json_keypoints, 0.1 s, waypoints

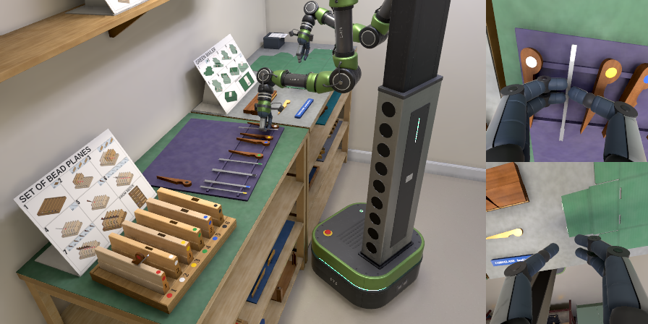R 554 -53 173, 11 5 -99, 41 -91 0, 24, tips 0 -21 145, 12 20 146, -12 20 146. L 312 392 23, 2 -2 -100, -59 81 -3, 0, tips 0 10 127, 12 -7 130, -12 -8 130. Base. Camera -1000 1409 972, 69 -46 -55, -60 -80 -8
{"right": {"points": [540.4, -59.3, 292.0, 544.7, -33.3, 172.9, 562.5, -73.4, 172.8], "thumb": [0.0, -21.1, 145.2], "index": [11.5, 19.9, 146.4], "middle": [-11.5, 19.8, 146.5]}, "left": {"points": [309.2, 395.1, 143.4, 305.6, 400.5, 23.2, 317.6, 384.1, 23.8], "thumb": [0.0, 10.0, 127.3], "index": [11.5, -7.2, 129.7], "middle": [-11.5, -7.6, 130.1]}, "base": [0.0, 0.0, 0.000]}

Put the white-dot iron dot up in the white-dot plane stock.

{"right": {"points": [540.2, -59.1, 291.9, 544.4, -33.0, 172.8, 562.3, -73.3, 172.8], "thumb": [0.0, -20.7, 145.1], "index": [11.5, 19.7, 146.3], "middle": [-11.5, 18.8, 146.4]}, "left": {"points": [309.4, 395.9, 165.9, 305.9, 400.3, 45.7, 317.7, 384.1, 46.4], "thumb": [0.0, 5.9, 124.6], "index": [11.5, -2.6, 127.4], "middle": [-11.5, -2.9, 127.6]}, "base": [0.1, -0.5, 0.000]}
